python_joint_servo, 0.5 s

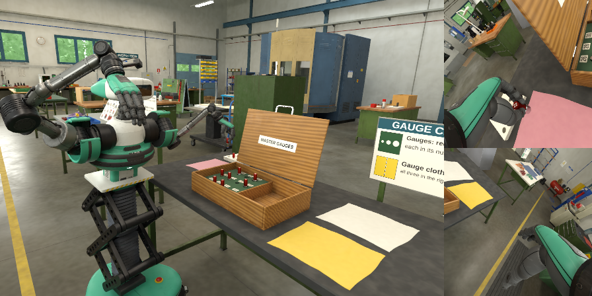R joints 144 52 -88 96 -84 98 -135, 470 -210 441, 0 0 -100, 100 0 0, 96, tips 15 -12 123, 21 106 124, 4 106 125, -13 107 122, -28 104 102. L joints 134 145 -79 119 71 -95 6, 148 639 193, 0 1 -100, -74 -67 0, 8, tips 15 -33 124, 24 -53 125, 7 -59 126, -10 -43 56, -22 -42 51. Torso joints 224. Base. Camera 1242 -667 573, -64 73 -25, 75 66 3
right.servo_j([2.507, 0.907, -1.530, 1.680, -1.466, 1.714, -2.359])
right.gripper.move(0.096)
right.move_thumb(0.015, -0.012, 0.123)
right.move_index(0.021, 0.106, 0.124)
right.move_middle(0.004, 0.106, 0.125)
right.move_ring(-0.013, 0.107, 0.122)
right.move_little(-0.028, 0.104, 0.102)
left.servo_j([2.347, 2.523, -1.373, 2.072, 1.234, -1.652, 0.104])
left.gripper.move(0.008)
left.move_thumb(0.015, -0.033, 0.124)
left.move_index(0.024, -0.053, 0.125)
left.move_middle(0.007, -0.059, 0.126)
left.move_ring(-0.010, -0.043, 0.056)
left.move_little(-0.022, -0.042, 0.051)
torso.move(0.224)
base.move(0.000, 0.000, 0.000)

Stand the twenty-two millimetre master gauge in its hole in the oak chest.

right.servo_j([2.507, 0.906, -1.529, 1.678, -1.466, 1.714, -2.360])
left.servo_j([2.399, 2.498, -1.377, 2.331, 1.419, -1.744, 0.163])
left.gripper.move(0.000)
left.move_thumb(0.016, -0.049, 0.118)
left.move_index(0.022, -0.047, 0.122)
left.move_middle(0.006, -0.048, 0.121)
